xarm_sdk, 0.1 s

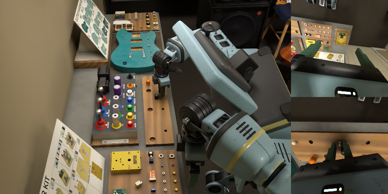R 398 -389 21, 0 0 -100, -33 94 0, 22. L 315 296 360, 0 0 -100, 0 100 0, 110. Base. Camera 404 811 1081, 5 -74 -67, -100 -5 -2
right.set_servo_cartesian([397.7, -389.0, 21.1, 179.9, -0.2, -160.8])
right.set_gripper_position(172)
left.set_servo_cartesian([315.3, 295.6, 360.4, -180.0, 0.0, -180.0])
left.set_gripper_position(850)
base.move(0.0, 0.0, 0.0)

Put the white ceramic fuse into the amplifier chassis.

right.set_gripper_position(48)
base.move(-0.1, -0.1, 0.0)
